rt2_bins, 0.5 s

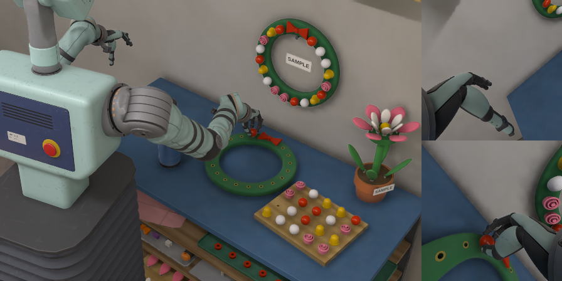R 637 -297 737, 8 -12 -99, 95 -28 11, 15, tips 12 24 104, 25 50 104, 3 54 105. L 569 147 971, 26 -5 -97, -95 16 -26, 81, tips 13 10 103, 18 -89 104, 3 -90 105. Base. Camera -930 -814 2021, 72 31 -63, 39 -92 0

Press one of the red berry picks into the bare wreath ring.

0 128 129 118 128 128 128 251 128 128 128 128 128 127 128 127 126 128 129 128 128 128 128 0 128 128 128 128 128 128 128 128 128 128 128 128
